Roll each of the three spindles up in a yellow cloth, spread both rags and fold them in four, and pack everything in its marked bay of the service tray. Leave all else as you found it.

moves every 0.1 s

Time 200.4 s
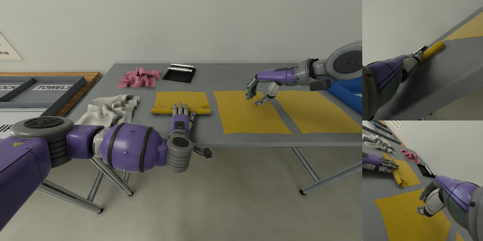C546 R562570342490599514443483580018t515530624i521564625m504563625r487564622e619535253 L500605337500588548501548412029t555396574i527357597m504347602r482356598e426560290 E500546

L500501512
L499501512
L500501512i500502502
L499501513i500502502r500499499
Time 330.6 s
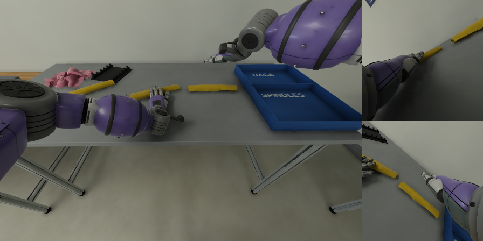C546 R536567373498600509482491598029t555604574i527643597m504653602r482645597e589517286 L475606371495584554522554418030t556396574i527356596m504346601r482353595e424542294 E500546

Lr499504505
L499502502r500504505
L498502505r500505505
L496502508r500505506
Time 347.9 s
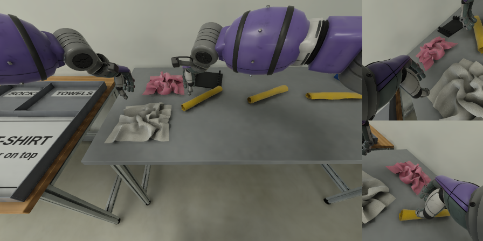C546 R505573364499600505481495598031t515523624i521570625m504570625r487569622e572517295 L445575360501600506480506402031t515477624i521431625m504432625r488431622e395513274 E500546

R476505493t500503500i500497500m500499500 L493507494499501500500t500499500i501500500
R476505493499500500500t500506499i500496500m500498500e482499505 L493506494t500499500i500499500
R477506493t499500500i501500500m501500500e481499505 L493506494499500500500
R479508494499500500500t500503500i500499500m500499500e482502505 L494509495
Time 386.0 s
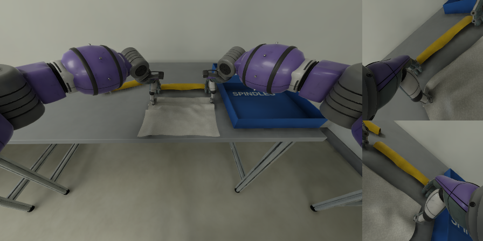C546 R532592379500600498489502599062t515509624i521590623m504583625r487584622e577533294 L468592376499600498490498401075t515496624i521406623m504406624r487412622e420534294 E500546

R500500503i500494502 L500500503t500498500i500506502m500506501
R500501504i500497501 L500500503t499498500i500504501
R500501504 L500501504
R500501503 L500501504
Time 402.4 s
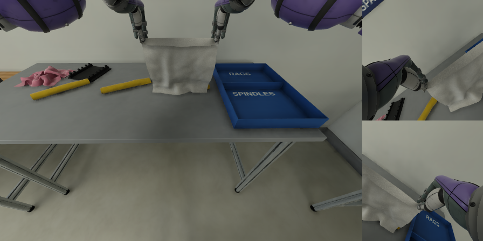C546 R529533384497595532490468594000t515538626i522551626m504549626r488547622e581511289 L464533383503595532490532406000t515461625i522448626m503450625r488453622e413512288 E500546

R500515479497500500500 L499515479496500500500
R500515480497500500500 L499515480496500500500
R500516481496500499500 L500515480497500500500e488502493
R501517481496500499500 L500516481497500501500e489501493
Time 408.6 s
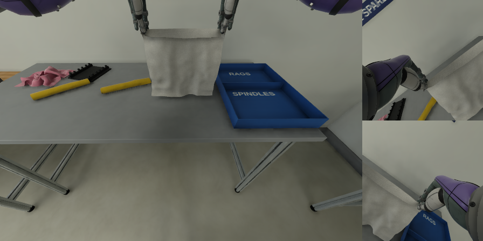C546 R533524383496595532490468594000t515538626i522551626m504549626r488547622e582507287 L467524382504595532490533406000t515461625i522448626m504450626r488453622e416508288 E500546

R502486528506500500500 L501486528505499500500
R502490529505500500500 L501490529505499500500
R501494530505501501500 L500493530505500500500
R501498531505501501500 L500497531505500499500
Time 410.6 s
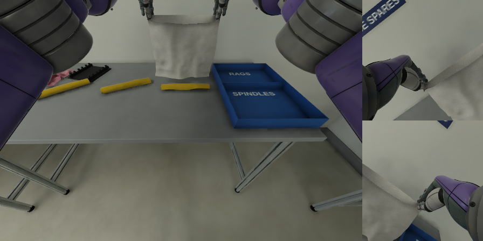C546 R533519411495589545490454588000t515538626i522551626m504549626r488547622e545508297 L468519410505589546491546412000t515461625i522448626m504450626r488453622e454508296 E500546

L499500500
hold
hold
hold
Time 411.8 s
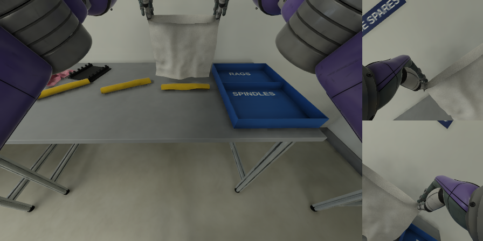C546 R533519411495589545490454588000t515538626i522551626m504549626r488547622e545508297 L467519410505589546491546412000t515461625i522448626m504450626r488453622e454509296 E500546

hold
hold
hold
hold
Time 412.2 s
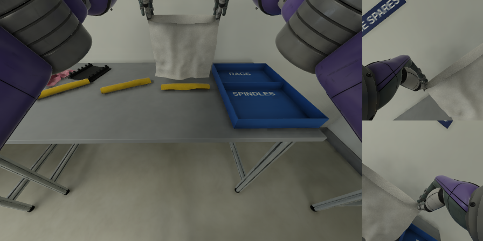C546 R533519411495589545490454588000t515538626i522551626m504549626r488547622e545508297 L467519410505589546491546412000t515461625i522448626m504450626r488453622e454509296 E500546

hold
hold
hold
hold
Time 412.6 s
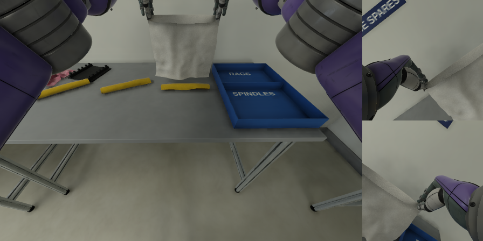C546 R533519411495589545490454588000t515538626i522551626m504549626r488547622e545508297 L467519410505589546491546412000t515461625i522448626m504450626r488453622e454509296 E500546

hold
hold
hold
R501503500e517504501 L500504500e486504501
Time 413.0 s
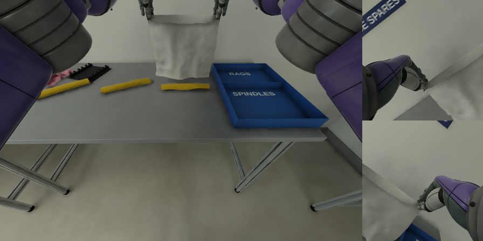C546 R533519411495589545490454588000t515538626i522551626m504549626r488547622e545508297 L467519410505589546491546412000t515461625i522448626m504450626r488453622e454509296 E500546

R501510499e534508501 L500510498e470508502
R501519497 L499518496e460510501
R500522494 L499522493
R500520489499500500500 L499522489498500500500
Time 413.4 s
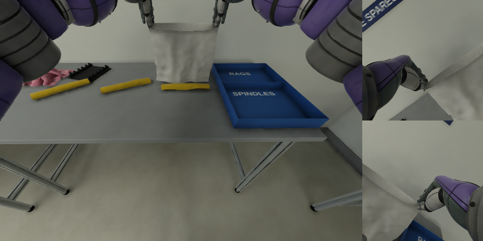C546 R533525409495589545490454588000t515538626i522551626m504549626r488547622e559512297 L467525409504589546491546412000t515461625i522448626m504450626r488453622e440512297 E500546

R500517484498500500500 L500518485
R501515480497500500500 L500514480497501500500
R500512478497500500500 L499512478496501500500
R500513478496500500500 L499513478496500500500
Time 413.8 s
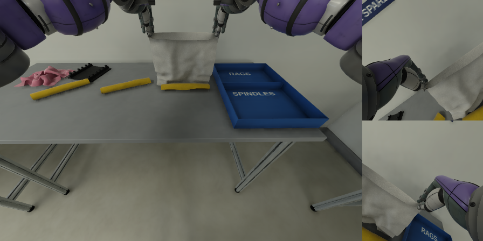C546 R533532401496591542491457590000t515538626i522551626m504549626r488547622e572514294 L467532400505591542491542410000t515461625i522448626m504450626r488453622e427514294 E500546

R500514480496500500500 L500515480496500501500
R500516482496500500500e517499492 L500516482496500501500
R500517482496499500500e516500493 L500517482496500500500
R500516482497499499500 L499517482497500500500
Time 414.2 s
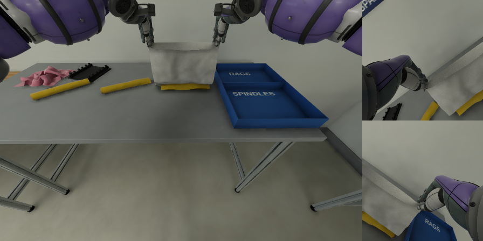C546 R533538394496592538490462592000t515538626i522551626m504549626r488547622e579515291 L468538393504592538491539408000t515461625i522448626m504450626r488453622e420516292 E500546

R501517482497500499500 L499517482497500501500
R501517482496500500500 L500517482496500501500
R500517482496500500500 L500517482496500500500
R500517482496500500500 L499517483496500500500
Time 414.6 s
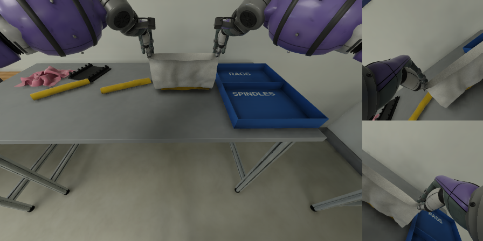C546 R533546385496594533490466594000t515538626i522551626m504549626r488547622e585517288 L467546384503594534491534406000t515461625i522448626m504450626r488453622e414518290 E500546

R500517482496500499500 L499517483496501500500
R501517483496500499500 L500517482496501500500e490503495
R501517483496500500500 L500517482496500501500e491502495
R500517483496500500500 L500517483496500501500e492501495
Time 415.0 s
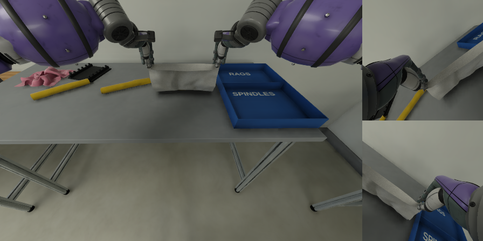C546 R533553378497596529490471595000t515538626i522551626m504549626r488547622e590519286 L467553378503596529490529405000t515461625i522448626m504450626r488453622e409520287 E500546

R500517483496500499500 L500517483496500501500
R500518483496500499500 L499516483496500500500
R500518482496500500500 L499518482496500500500
R500517482496500500500e508502495 L500517483496500501500
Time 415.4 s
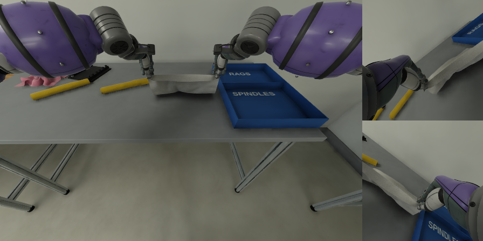C546 R533561370497597523490476597000t515538626i522551626m504549626r488547622e593522284 L467561369502597524490524403000t515461625i522448626m504450626r488453622e406522285 E500546

R500516483496500499500e505501496 L500517483496500501500
R501517483495500500500e507502495 L500518483495500500500
R500518483495500500500 L499518482495500500500
R500517482496500500500 L500517482496500501500
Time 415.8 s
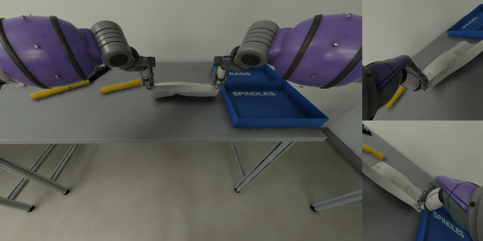C546 R533568362498598517490482598000t515538626i522551626m504549626r488547622e596522282 L467568361502598517490518402000t515461625i522448626m504450626r488453622e403524284 E500546

R500517482496500499500 L500516482496500501500
R501517482496500499500 L500517482496500500500
R500516482496499499500 L499516482496500500500
R500514481496500500500 L499514481496500501500e495501496
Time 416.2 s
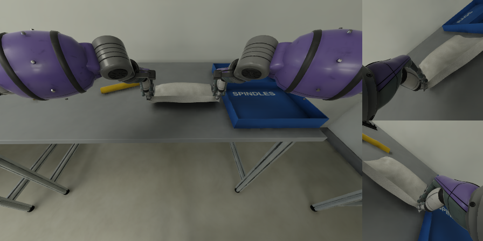C546 R533575354499599512489488599000t515538626i522551626m504549626r488547622e598525280 L467575354501599512490512401000t515461625i522448626m504450626r488453622e401526282 E500546

R500513480495500500500 L500513480495500501500e495500496
R501513479495500499500 L500513480495500500500e495501496
R501513479495500499500 L500513479495500500500
R500512479495500500500 L500512478495500501500
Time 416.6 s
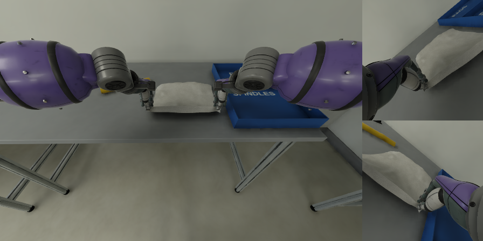C546 R533581345500600505490495599000t515538626i522551626m504549626r488547622e601526278 L468580344501600506490506401000t515461625i522448626m504450626r488453622e399527280 E500546

R500510479496500500500 L500511479496500501500
R500508478496500500500e506498494 L500508478496500500500
R500506477497500499500 L499505477497500500500
R500503476497500499500 L499503476497500501500
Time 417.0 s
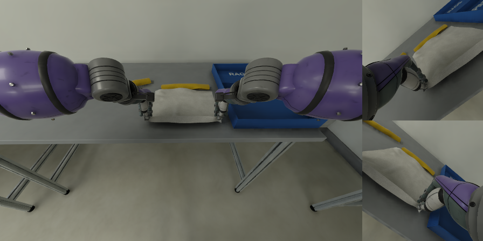C546 R533584335500600501490499599000t515538626i522551626m504549626r488547622e603527276 L467584335500600501490501400000t515461625i522448626m504450626r488453622e396528278 E500546

R500503476497500500500 L500504476497501501500
R501502475497500500500 L500503475497500500500
R500502476497500499500 L499503476497500500500
R500502481497500499500 L500502481497500501500
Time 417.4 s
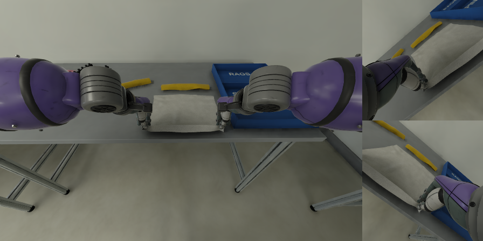C546 R533585325501600497490503599000t515538626i522551626m504549626r488547622e605528274 L468585325500600497490497401000t515461625i522448626m504450626r488453622e394529276 E500546

R500502486 L500502486
R501501493 L500501493
hold
R500500500
hold
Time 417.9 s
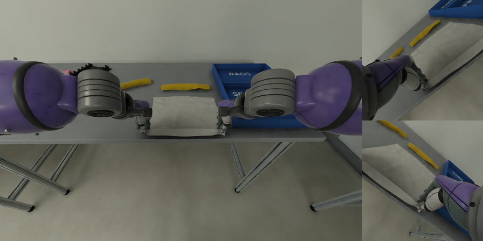C546 R533585322501600496490504599000t515538626i522551626m504549626r488547622e606528273 L468585322499600496490496401000t515461625i522448626m504450626r488453622e393529275 E500546

R500501501
R501505501 L500505501e499500500
R501510502501499500500 L500509502501500500500e501501501
R501512504 L499511503
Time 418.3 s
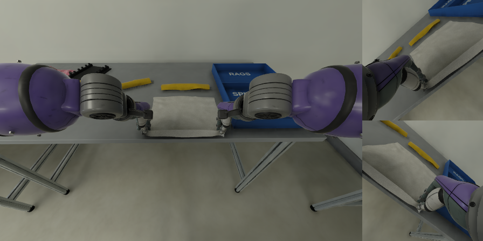C546 R533588323501600496489504599000t515538626i522551626m504549626r488547622e606529273 L468588322499600497490497401000t515461625i522448626m504450626r488453622e394529275 E500546

R501511505502500501500 L499512504502500500500
R500511506 L500511505
R501510506502500500500 L500510506502500499500
R501507504e498499502 L499507505
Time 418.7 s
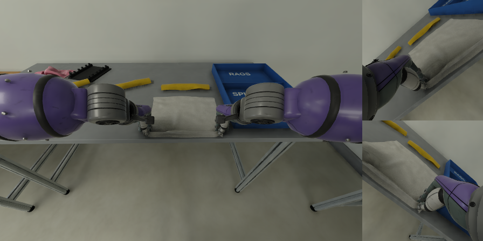C546 R533592325500600499489501599000t515538626i522551626m504549626r488547622e606531273 L468592324500600499490499401000t515461625i522448626m504450626r488453622e394532276 E500546

Re499496501
hold
R500502501
hold
Rt501513496m500496498 Lt501488496
Rt501506497i499500499m500503499r499507501 Lt501495498i499501500m500496500r499494501
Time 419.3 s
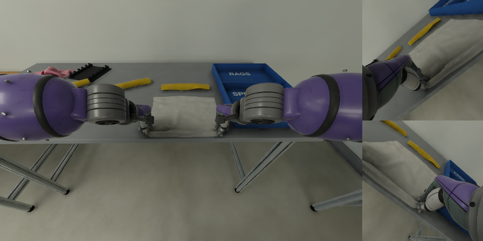C546 R533592325500600499489501599000t515538626i522551626m504549626r488547622e606530274 L468592325500600499490499401000t515461625i522448626m504450626r488453622e394532276 E500546

Rt500492499i499516502m500514500r499517501 Lt500509499i500485502m500486500r499486501
Rt500482499i500522500m500526501r499526500 Lt500519499i499479500m500482500r499478500
Rt500481500i499522500m500520500r500520499 Lt500521500i500478499m500481500r500482500
Rt500485500i500520498m500512499r501512499 Lt500514500i500482496m500488500r501491499
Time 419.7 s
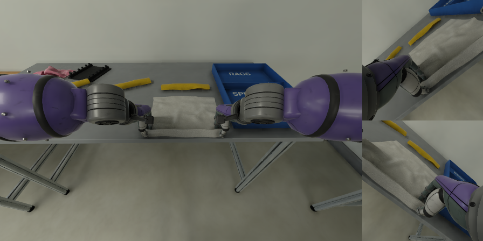C546 R533592325500600499489501599030t515524625i521567627m504571626r487570622e606530274 L467592325500600499490499400028t515476625i521433627m504432625r487432622e394532276 E500546

Rt500495500i499513497m500505499 Lt500505500i500485496r501493499
Ri500508497 Li500490497m500497500
Ri500503498 Li500500501
Ri500497501 Li500505502m500498500
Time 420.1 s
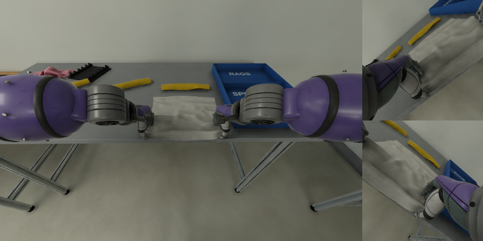C546 R533592325500600499489501599043t515519625i521580623m504575625r488575622e606530273 L467592325500600499490499400043t515481625i521419623m504426625r488426622e394532276 E500546

Ri500495502 Li500506502m500498500
Rt500505499i500499501m500500499r500498500
Rt501510498i500499500m500498499
Rt501510499i500499500m500497500r500497500
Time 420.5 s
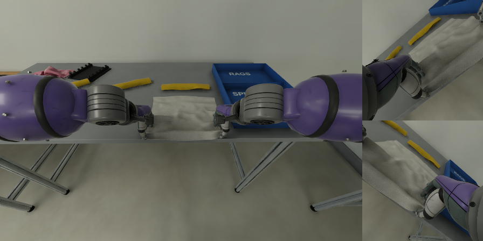C546 R533592325500600499489501599037t515523624i521577625m504575624r488573622e606530273 L467592325500600499490499400041t515481625i521425625m504425625r488426621e394532276 E500546

Rt500507499 Li500501501
Rt500502500m500498500r500498500
Ri500499500m500498500r500498500
Rt500498501r500498500 Li500501500m500501501
Rr500498500 Li500501499m500501500
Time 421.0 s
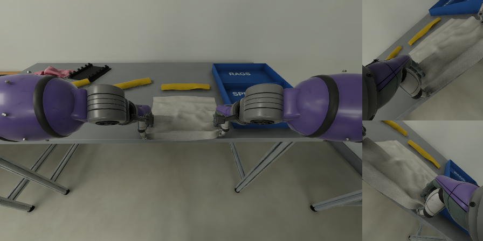C546 R533592325500600499489501599029t516529623i521575625m504571625r488570622e606530273 L467592325500600499490499400041t515481625i521425626m504425625r488426621e394532275 E500546

hold
Rm500499500r500498500
hold
R500498500t500499500 L500498500
R500493501 L500493500
R500487502 L500487502
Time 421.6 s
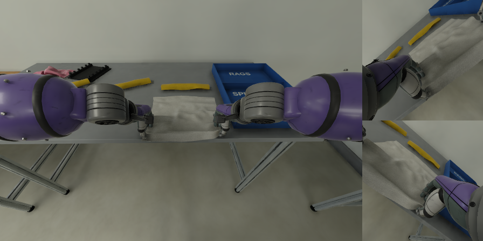C546 R533592325500600499489501599030t515527624i521575625m504570625r488567621e606530273 L467592325500600499490499401040t515481625i521426625m504426625r488426621e394532275 E500546

R500482505t500493500m500504500r500507500 L500482506
R500481511t500493500 L500481511
R500484518r500506500 L500484518i500499500e504489504
R500488524501500500500 L501488524501500500500
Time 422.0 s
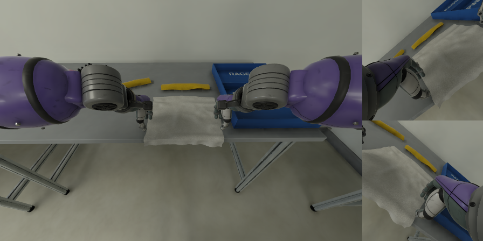C546 R533584330500600499489501599039t515520624i521575625m504573625r488574622e605527274 L467584329500600499490499400040t515481625i521426625m504426625r488426621e394528276 E500546

R500493527 L501493526
R499498527 L501497527
R499500527 L501500528
R499500528 L501501528
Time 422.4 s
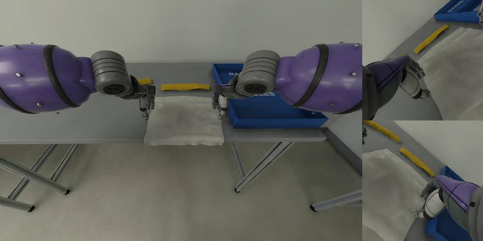C546 R533582340500600499489501599039t515520624i521575625m504574625r488575622e601527278 L468582339500600500490500400040t515481625i521425625m504426625r488426621e399528280 E500546

R499500528 L501500528e512498510
R499501528e487498511 L501500527
R499501528 L501500528
R500500528 L501501527
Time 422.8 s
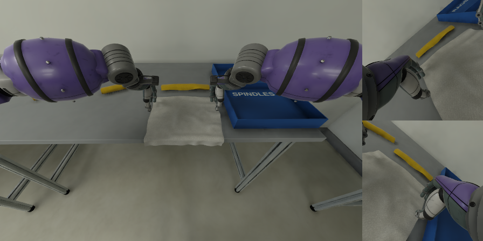C546 R532583354500600499489501599039t515520624i521575625m504574625r488575622e595527283 L468583353500600500490500400040t515481625i521425625m504426625r488425621e404527284 E500546

R500502528 L501502528
R499502528 L501503528
R499506526 L501507526
R500511523 L500511523
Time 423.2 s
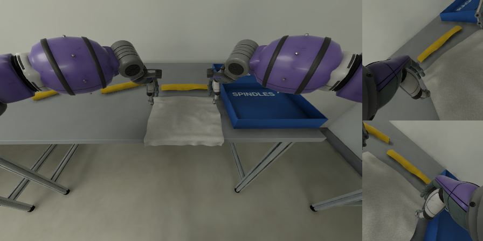C546 R532584365500600499489501599039t515520624i521575625m504574625r488575622e589529288 L469585364500600499490499400040t515481625i521425625m504426625r488425621e410529289 E500546

R500516519 L500515519
R500518513e491508506 L500518514
R500518507e494506504 L500518508e506507503
R500513503 L500513502
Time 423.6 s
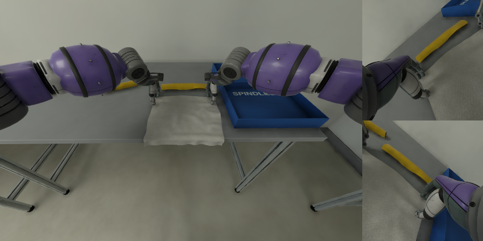C546 R532591371500600499489501599039t515520624i521575625m504574625r488575622e584531290 L468591370500600499490499400040t515481625i521425625m504426625r488425621e415533291 E500546

L501505500
hold
hold
R501501503 L500502503
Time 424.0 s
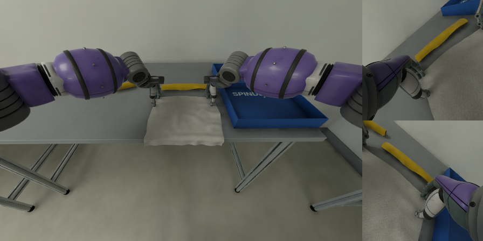C546 R532593371500600500489500599039t515520624i521575625m504574625r488575622e584532291 L469593371500600500490500400040t515481625i521425625m504426625r488425621e415533291 E500546

R501502506 L500502506i500501500
R500502510 L500502510t501499500
R500502513m500501501 L499502513i500500501
R500502514i501500501 L499502514
